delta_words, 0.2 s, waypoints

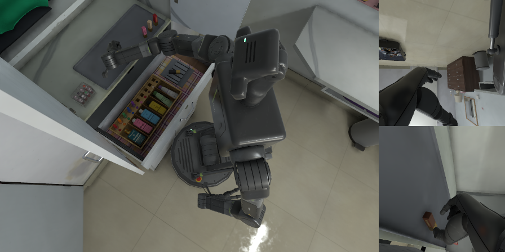R -315 1044 761, 47 72 51, -74 2 67, 20, tips 15 22 124, 15 71 125, 6 43 74, -10 40 66, -21 39 60. L 379 1199 -21, 88 -34 34, -46 -80 39, 96, tips 15 12 123, 21 -106 124, 4 -106 125, -13 -107 122, -28 -104 102. Base. Camera 1815, 7 95 29, 100 -7 0

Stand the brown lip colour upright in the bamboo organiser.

R away 8 tipaway 1 cw 1 open 1t500500500i500500500m500500500r500500500l501500500 L right 0 tipaway 0 B500500500
